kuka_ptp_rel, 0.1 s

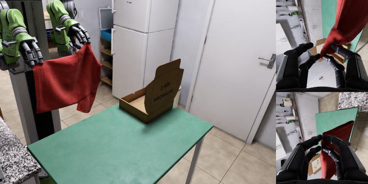R joints -6 -35 66 123 128 131 -45, 459 -180 383, 76 0 -65, -65 0 -76, 0, tips 18 -5 147, 18 11 147, -18 7 147, -18 -9 148. L joints -41 -22 68 113 12 -142 63, 458 81 435, 81 14 -57, -58 8 -81, 47, tips 19 31 146, 18 -31 147, -18 -9 148, -18 8 147. Torso joints 830. Base. Camera 1368 -522 747, -57 67 -48, 73 68 7

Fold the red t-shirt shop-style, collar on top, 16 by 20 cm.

R: PTP_REL {A1 0.48, A2 -0.80, A3 0.18, A4 0.40, A5 0.10, A6 0.49, A7 -0.49}
L: PTP_REL {A1 -0.46, A2 -0.79, A3 0.51, A4 0.02, A5 0.47, A6 -0.87, A7 0.92}
L: GRIP(46.8)
